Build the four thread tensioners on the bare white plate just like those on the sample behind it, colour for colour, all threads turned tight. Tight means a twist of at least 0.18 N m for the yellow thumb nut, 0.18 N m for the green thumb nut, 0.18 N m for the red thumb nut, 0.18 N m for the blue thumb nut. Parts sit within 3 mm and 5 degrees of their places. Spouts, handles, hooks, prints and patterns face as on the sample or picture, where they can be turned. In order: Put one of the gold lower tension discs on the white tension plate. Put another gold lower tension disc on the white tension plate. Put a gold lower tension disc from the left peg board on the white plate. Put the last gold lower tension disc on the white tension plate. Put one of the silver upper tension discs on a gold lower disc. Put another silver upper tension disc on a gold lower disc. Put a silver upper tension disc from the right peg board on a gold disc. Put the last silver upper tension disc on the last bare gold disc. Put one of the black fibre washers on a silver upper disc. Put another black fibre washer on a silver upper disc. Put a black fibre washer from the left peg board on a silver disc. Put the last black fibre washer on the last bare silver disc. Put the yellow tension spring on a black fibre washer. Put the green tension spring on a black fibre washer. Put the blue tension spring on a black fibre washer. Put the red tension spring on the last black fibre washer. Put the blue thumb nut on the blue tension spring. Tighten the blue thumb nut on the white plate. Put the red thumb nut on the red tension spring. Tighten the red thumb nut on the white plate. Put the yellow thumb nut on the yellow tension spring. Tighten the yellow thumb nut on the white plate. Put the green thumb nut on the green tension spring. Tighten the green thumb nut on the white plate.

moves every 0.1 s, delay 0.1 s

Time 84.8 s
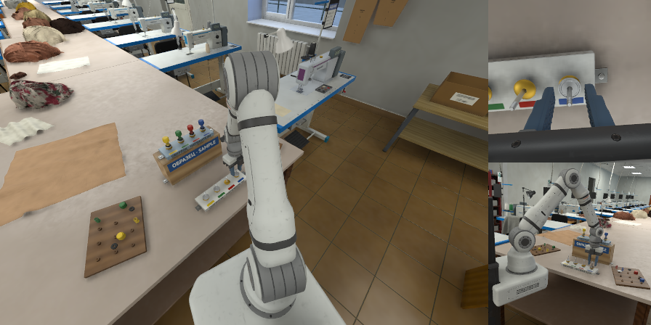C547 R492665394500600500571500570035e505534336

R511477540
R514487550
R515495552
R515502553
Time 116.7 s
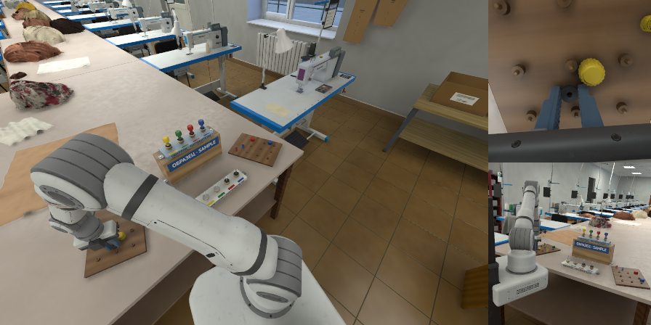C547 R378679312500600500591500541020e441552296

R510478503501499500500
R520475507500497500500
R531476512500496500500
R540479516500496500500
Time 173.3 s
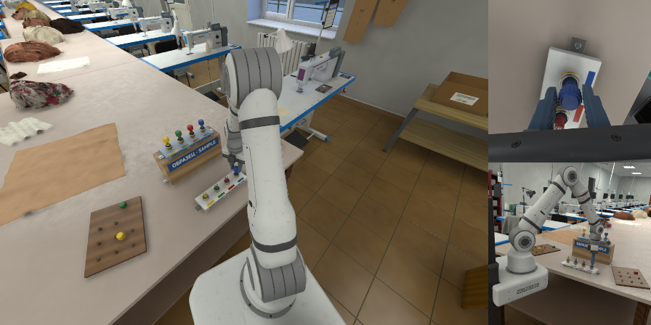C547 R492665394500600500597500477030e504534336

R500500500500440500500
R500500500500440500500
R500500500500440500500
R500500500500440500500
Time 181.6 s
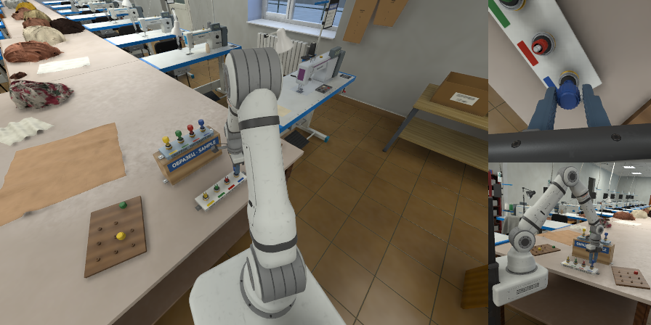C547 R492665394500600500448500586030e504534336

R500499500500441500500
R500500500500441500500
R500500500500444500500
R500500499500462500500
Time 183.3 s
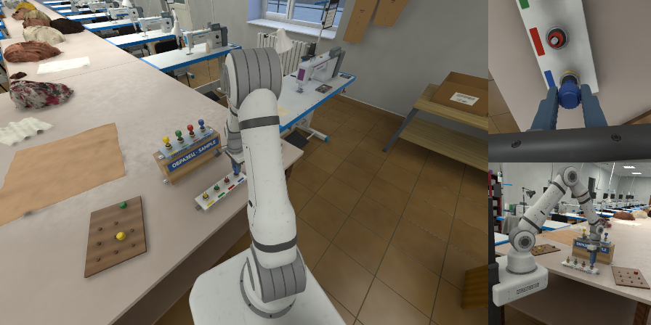C547 R492665394500600500451500587026e504534336

R499500501500556500500
R499500501500556500500
R499500501500556500500
R499500501500556499500
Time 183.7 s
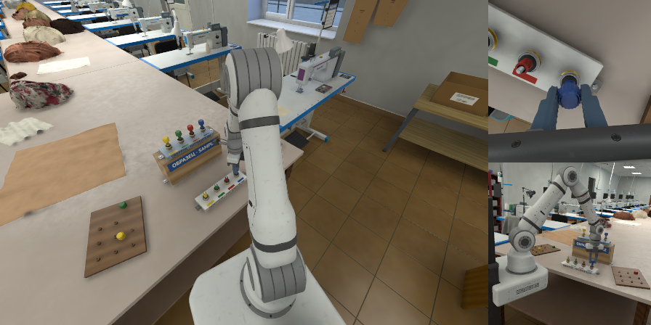C547 R492665394500600500542500591026e504534336

R499500501500556499500
R499500502500556500500
R500500502500556500500
R500500502501556500500
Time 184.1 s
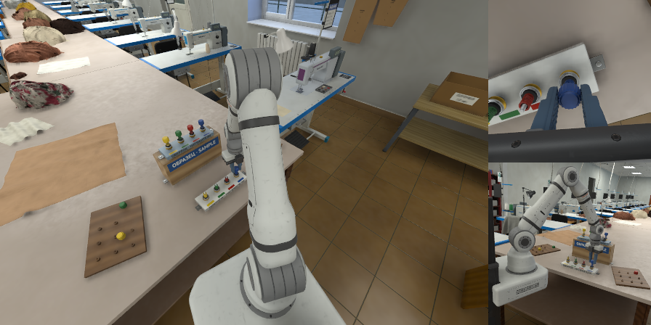C547 R492665394500600500596500530026e504534337

R500500502501556500500
R500500502500556500500
R500500502500556499500
R501500502500556499500
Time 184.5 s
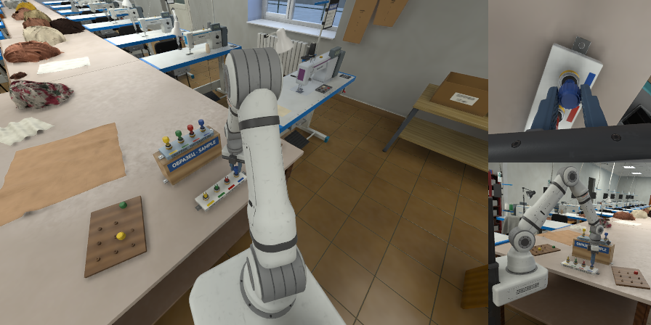C547 R492665393500600499586500449026e504534337

R501500502501556499500
R501500502501556499500
R501500502500556499500
R501500501500556499500
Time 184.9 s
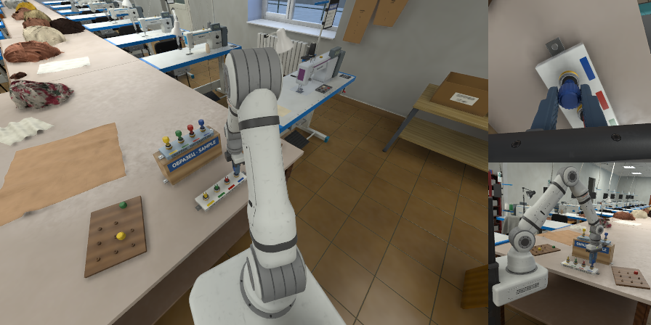C547 R492665394500600500529500404026e504534336

R501500501500556499500
R501500501500555499500
R501500501500555499500
R501500501500556499500
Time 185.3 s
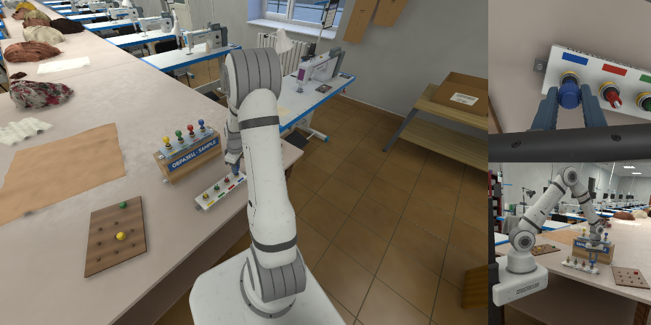C547 R492665394500600500441500420026e504534337

R501500501500552500510
R501500500500532500505
hold
R500500500500502500500
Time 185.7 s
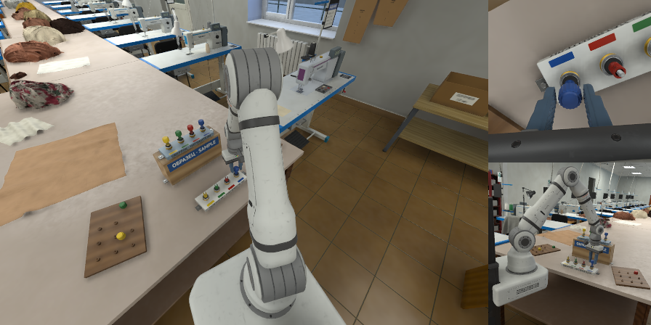C547 R492665394500600500409500457031e504534336

hold
hold
R500500500500475500500
R500500500500450500500
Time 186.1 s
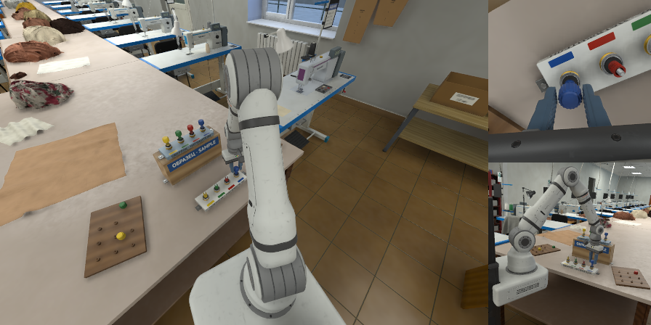C547 R492665394500600500416500446031e504534337

R500500500500441500500
R500500500500441500500
R500499500500440500500
R500499500500440500500
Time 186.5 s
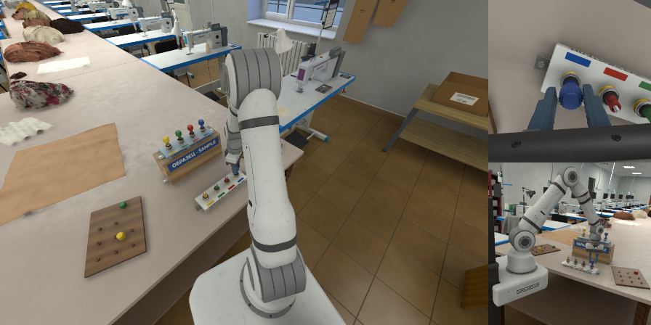C547 R492665394500600500489500401031e504534337

R500500499500440500500
R500500499500441500500
R500500500500441500500
R501500500500440500500
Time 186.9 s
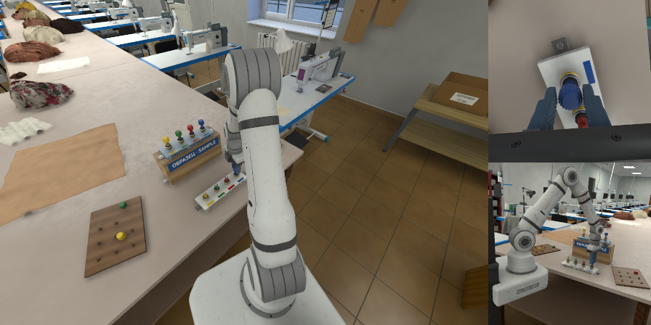C547 R492665394500600500570500429031e504534336

R501500500499440500500
R500500500499441500500
R500500500500441500500
R500499500500440501500
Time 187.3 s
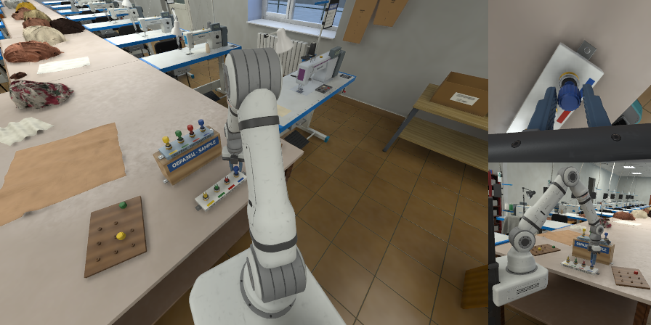C547 R492665394500600500600500510031e504534336

R500499500500440500500
R500500500500441500500
R500500500500441500500
R500500500500440500500
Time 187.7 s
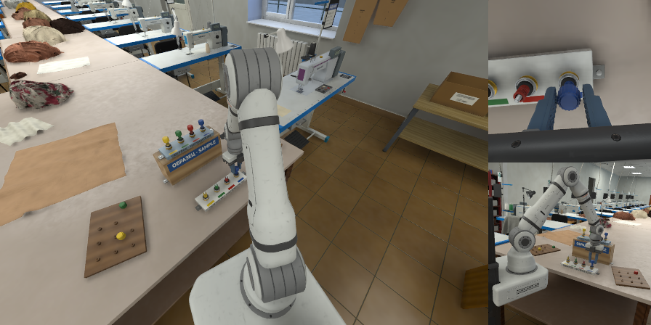C547 R492665394500600500555500584031e504534336

R500500500500440500500
R500500500500440500500
R500500500500441500500
R500500500500441500500
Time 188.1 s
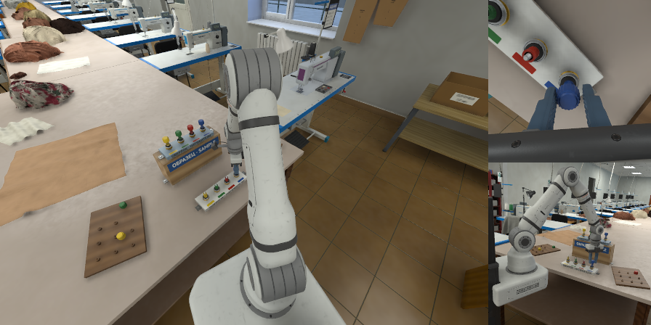C547 R492665394500600500469500595031e504534337

R500500500500440500500
R500499500500440500500
R500499499500441500500
R500500499500444500500
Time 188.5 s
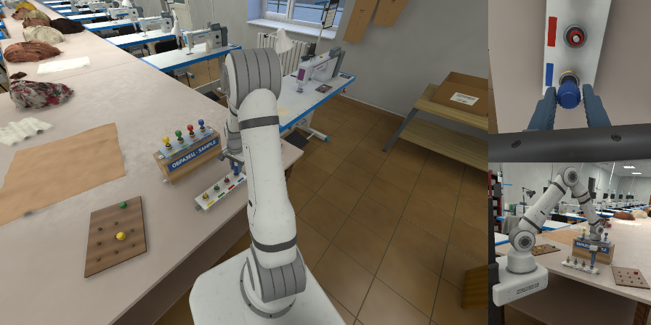C547 R492665394500600500407500536031e504534336

R500500500500462500500
R500500500500482500488
hold
hold
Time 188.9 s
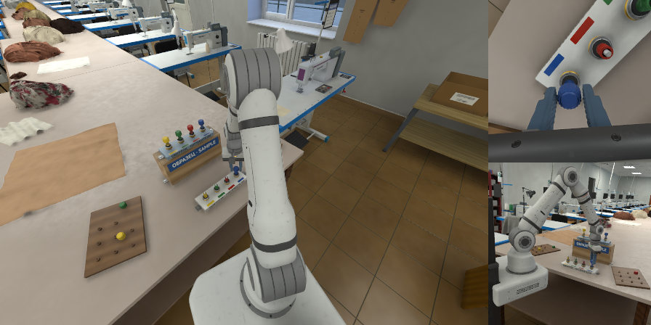C547 R492665394500600500400500500027e504534336

hold
hold
hold
R500500500500523500490
R500500500500546500500
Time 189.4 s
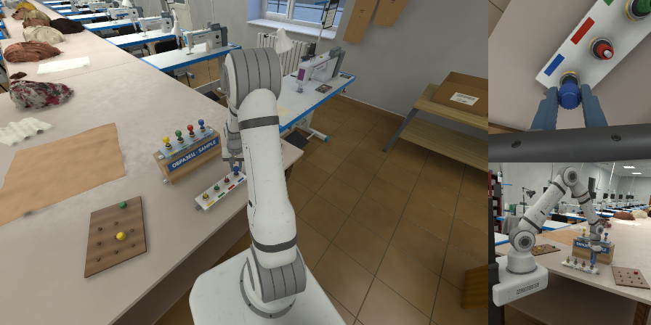C547 R492665394500600500401500513026e504534336

R500500500500555500500
R500500500500555500500
R500500500500556500500
R500500500500556500500
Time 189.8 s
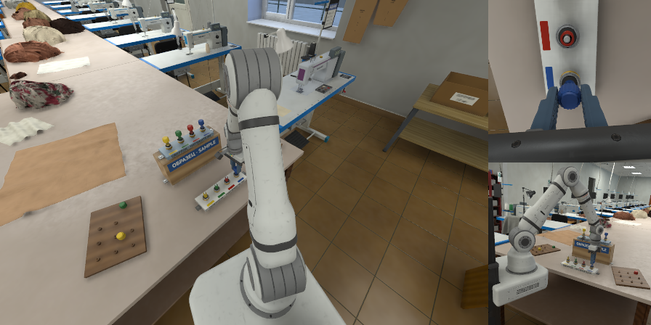C547 R492665394500600500443500582026e504534337

R500500501500556500500
R499500501500556500500
R499500501500556500500
R499500501500556500500
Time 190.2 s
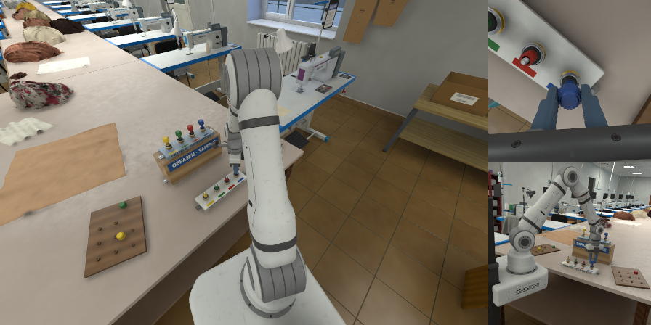C547 R492665394500600500522500597026e504534337

R499500501500556500500
R500500501500556499500
R500500502500556499500
R500500502500556500500
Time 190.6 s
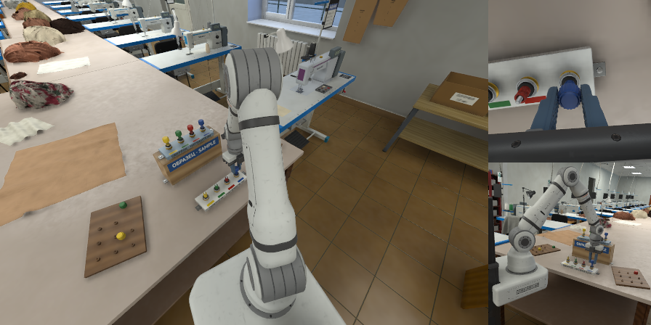C547 R492665393500600500587500549026e504534337

R500500502500556500500
R500500502500556499500
R500500502500556499500
R500500502501556499500
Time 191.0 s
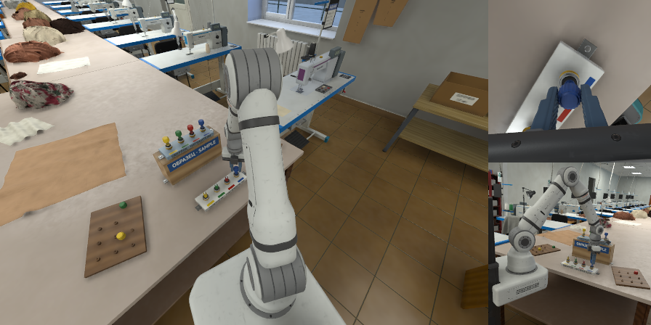C547 R492665393499600499595500467026e504534337

R501500502501556499500
R501500502500555499500
R501500502500556499500
R501500502500556499500
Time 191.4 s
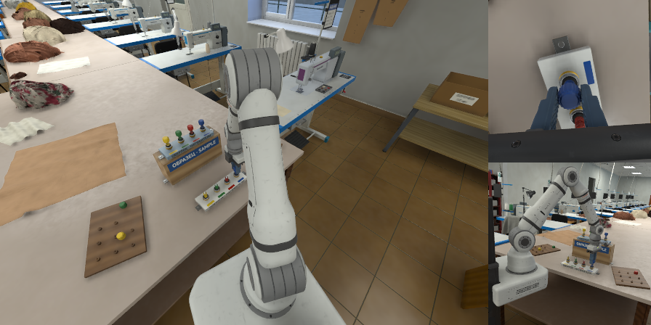C547 R492665394499600500539500408026e504534337

R501500501500556499500
R501500501500556499500
R501500501500556499500
R501500501500556499500
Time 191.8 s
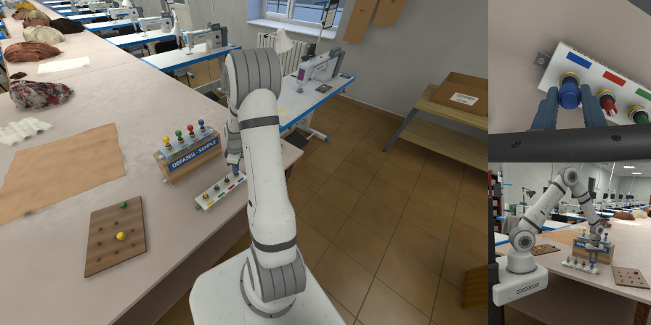C547 R492665394500600500458500409026e504534337

R501500501500555499500
R501500501500551500510
R501500500500532500504
hold
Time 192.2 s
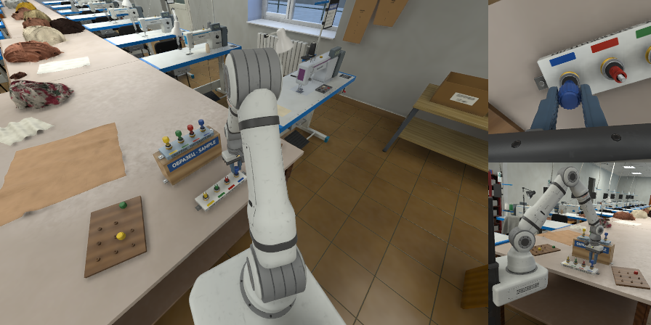C547 R492665394500600500410500456032e504534337

R500500500
hold
R500500500
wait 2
R500500500500476500500
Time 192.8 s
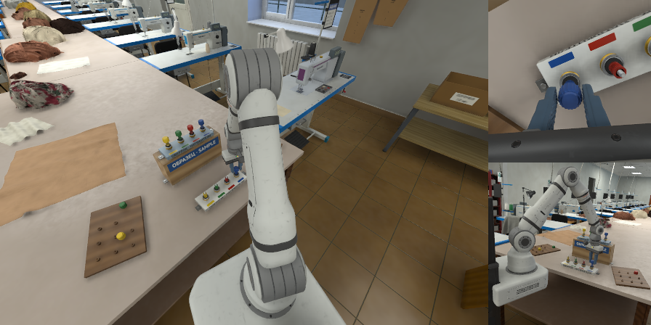C547 R492666394500600500410500457030e504534337

R500500500500452500500
R500500500500443500500
R500500500500443500500
R500499500500442500500
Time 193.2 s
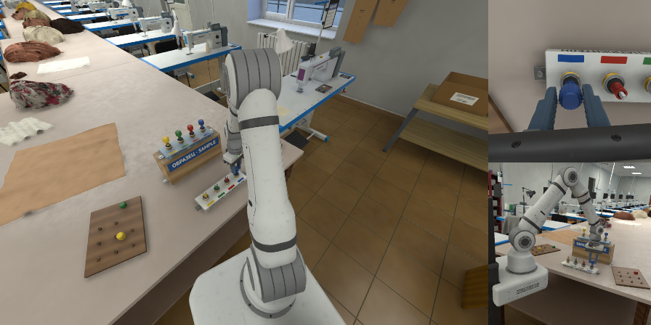C547 R492666394500600500456500410030e504534337

R500499500500442500500
R500500500500442500500
R500500500500442500500
R500500500499442500500
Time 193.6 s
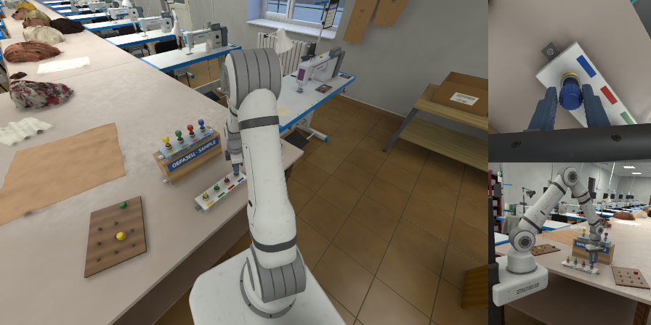C547 R492666394500600500530500404030e504534337

R500500499499442500500
R500500500500442501500
R500499500500442501500
R501499500500442500500
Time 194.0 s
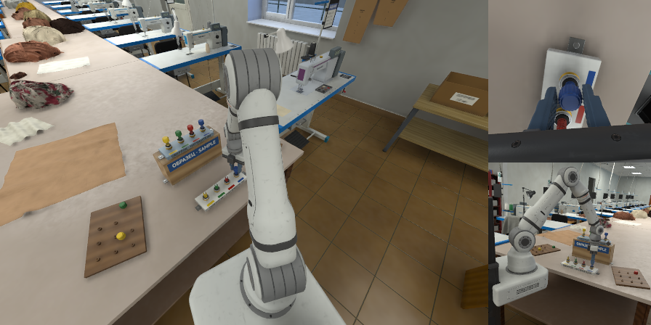C547 R492666394500600500596500471030e504534337

R500500500500442500500
R500500500500442500500
R500500500500442500500
R500500500500442500500
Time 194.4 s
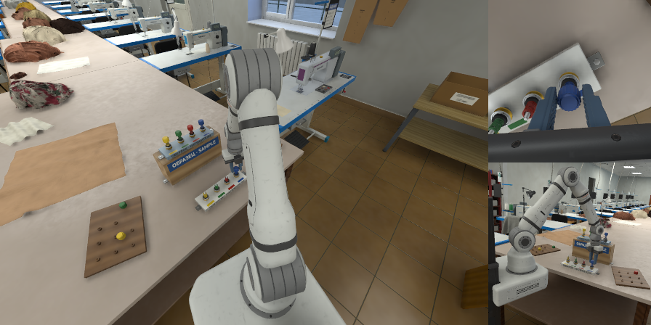C547 R492666394500600500584500554030e504534337

R500500500500442500500
R500500500500442500500
R500500499500442500500
R500500500500442500500
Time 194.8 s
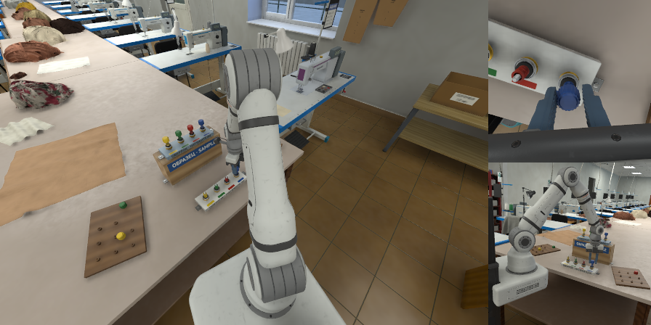C547 R492666394500600500523500597030e504534337

R500499500500442500500
R500499500500442500500
R500500500500446500500
R500500500500463500500
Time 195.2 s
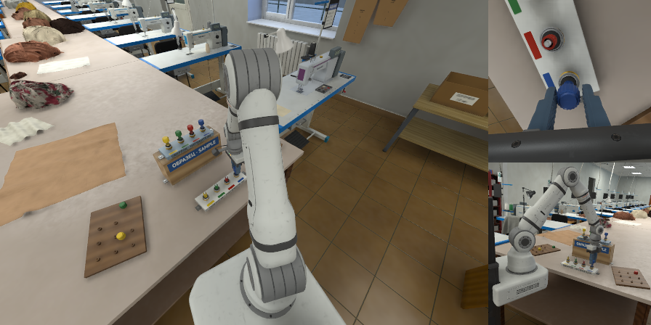C547 R492665394500600500433500574030e504534337

R500500500500482500485
hold
hold
hold
